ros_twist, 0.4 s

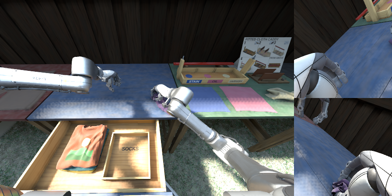R 610 -53 833, 31 25 -92, 79 47 39, 17, tips 16 35 134, 24 69 133, 7 67 134, -11 67 131. L 623 201 908, 10 -4 -99, -93 36 -10, 35, tips 14 -25 135, 25 -76 136, 6 -76 135, -12 -77 132. Base. Head 0 45. Camera 136 1 1301, 70 0 -71, 0 -100 0

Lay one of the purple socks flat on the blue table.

right_twist: {linear: {x: -0.010, y: -0.007, z: 0.000}, angular: {x: -0.11, y: 0.18, z: 0.01}}
right_gripper: {position: 0.031}
right_thumb: {thumb_x: -0.002, thumb_y: -0.019, thumb_z: 0.002}
right_index: {index_x: 0.000, index_y: 0.017, index_z: 0.004}
right_middle: {middle_x: 0.000, middle_y: 0.018, middle_z: 0.002}
right_ring: {ring_x: 0.000, ring_y: 0.019, ring_z: 0.000}
left_twist: {linear: {x: 0.000, y: 0.000, z: 0.000}, angular: {x: 0.00, y: 0.00, z: 0.00}}
left_gripper: {position: 0.035}
left_thumb: {thumb_x: 0.000, thumb_y: 0.000, thumb_z: 0.000}
left_index: {index_x: 0.000, index_y: 0.000, index_z: 0.000}
left_middle: {middle_x: 0.000, middle_y: 0.000, middle_z: 0.000}
left_ring: {ring_x: 0.000, ring_y: 0.000, ring_z: 0.000}
cmd_vel: {linear: {x: 0.000, y: 0.000}, angular: {z: 0.000}}
head: {pan: 0.00, tilt: 0.00}
